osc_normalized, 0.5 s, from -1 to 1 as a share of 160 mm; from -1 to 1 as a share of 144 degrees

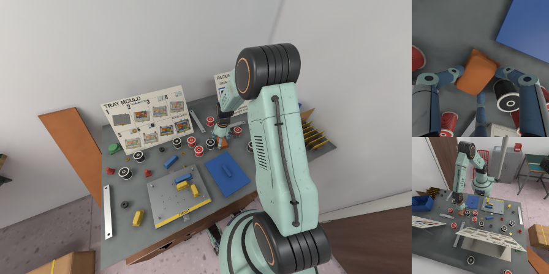R 453 -110 846, 0 0 -100, 7 100 0, 60, tips 0 -41 146, 31 20 145, -30 19 146. Base. Head -25 52. Camera 40 178 1521, 56 -26 -79, -42 -91 0

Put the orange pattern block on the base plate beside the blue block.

[-0.016, 0.036, 0.375, 0.000, -0.001, 0.014, 0.36, 0.000, 0.000, 0.000, 0.005, -0.007, 0.001, 0.002, -0.007, -0.003, 0.000, 0.000, 0.000, 0.000, 0.000]
